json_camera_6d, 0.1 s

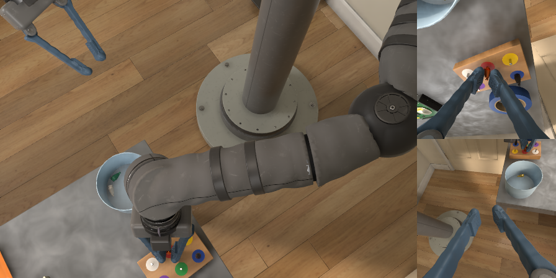R -222 -147 750, 57 63 53, -60 76 -25, 22. L -79 225 783, 0 62 78, 100 0 1, 10. Camera 859, 1 -32 -95
{"right": {"position": [-0.222, -0.147, 0.750], "rotation": [0.565, 0.176, -0.806, -0.599, 0.760, -0.253], "gripper": 0.022}, "left": {"position": [-0.079, 0.225, 0.783], "rotation": [-0.006, -0.782, 0.623, 1.000, -0.002, 0.007], "gripper": 0.010}}

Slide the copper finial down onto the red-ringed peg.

{"right": {"position": [-0.222, -0.147, 0.750], "rotation": [0.564, 0.176, -0.806, -0.599, 0.760, -0.253], "gripper": 0.022}, "left": {"position": [-0.079, 0.227, 0.788], "rotation": [-0.006, -0.781, 0.624, 1.000, -0.002, 0.007], "gripper": 0.009}}
